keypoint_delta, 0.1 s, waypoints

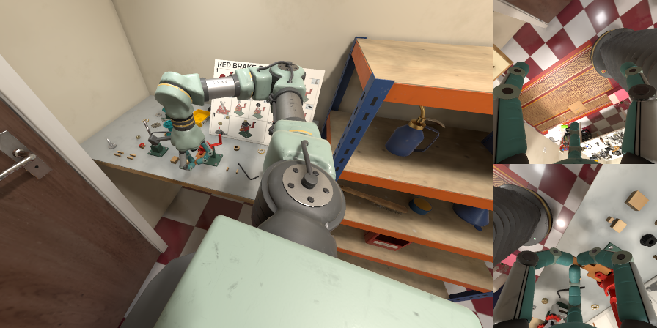R -171 434 411, -1 100 -4, 27 4 96, 9, tips 0 -11 132, 10 6 133, -12 7 132. L -419 260 -313, 0 100 0, 37 0 93, 142, tips 0 82 147, 71 -41 147, -71 -41 147. Base. Head -68 46. Camera 502, 0 73 69, 100 0 0

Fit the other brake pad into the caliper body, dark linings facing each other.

R502500504502501507497500490t500501499i495500497m506499496 L499500500502499500502501500 B500500500 E504500
